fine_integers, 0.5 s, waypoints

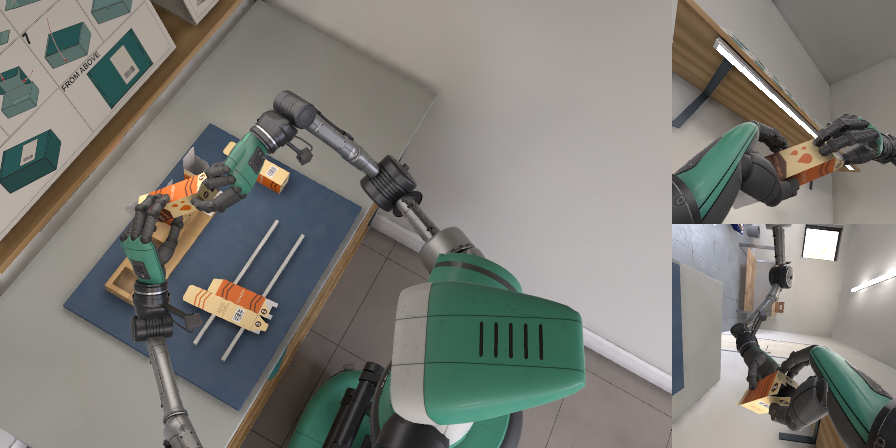R 585 -97 1243, 72 49 -50, -45 87 20, 38, tips 15 20 124, 24 72 125, 7 73 125, -10 43 56, -22 42 51. L 626 -55 1211, 10 -99 13, -51 -17 -84, 37, tips 15 -20 124, 24 -72 126, 7 -72 125, -10 -40 60, -21 -40 54. Base. Camera 274 420 2336, 6 -47 -88, -90 -41 16
58519,-9707,124348,-3811,20993,5009,3797,1487,1968,12414,2379,7215,12480,650,7314,12500,-1008,4279,5637,-2213,4159,5148,62638,-5481,121109,6028,-17715,20882,3693,1531,-2027,12430,2407,-7250,12560,673,-7190,12502,-982,-4011,6019,-2108,-3961,5443,0,0,0

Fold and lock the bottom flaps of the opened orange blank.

58532,-9713,124364,-3795,20988,5011,4681,1455,1441,12432,2401,7765,12496,656,7808,12518,-1018,4309,5670,-2177,4165,5154,62625,-5482,121089,6020,-17720,20892,2198,1628,-3368,12132,2307,-6302,12360,594,-6546,12305,-978,-4148,5651,-2127,-4081,5130,1,-6,4
